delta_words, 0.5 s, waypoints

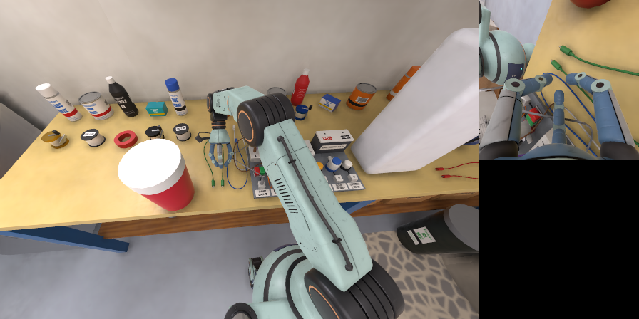R -79 576 380, 4 72 -69, -5 70 72, 26, tips 0 -21 146, 18 10 146, -18 11 146. Base. Head -5 55. Camera 639, 0 82 57, 100 0 0

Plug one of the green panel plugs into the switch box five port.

R down 24 near 37 tipaway 0 close 26t500510496i488493495m512493495 B500500500
